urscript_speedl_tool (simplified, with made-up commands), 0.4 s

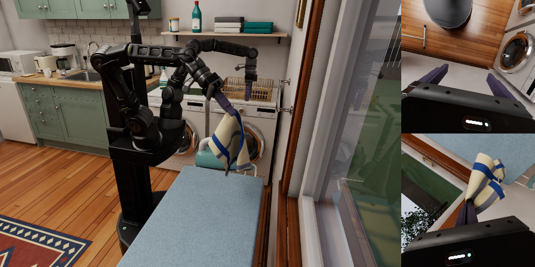R 110 313 811, 59 64 -49, -10 66 74, 2. L 297 461 1480, 0 100 0, 30 0 96, 110. Camera 1530, 0 44 90, 100 1 0

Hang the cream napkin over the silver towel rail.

right: speedl(in_tool([0.001, 0.001, 0.001, 0.00, 0.00, 0.00]), a=5)
right: rq_move(243)
left: speedl(in_tool([0.002, 0.001, -0.003, 0.00, 0.00, 0.00]), a=5)
left: rq_move(0)
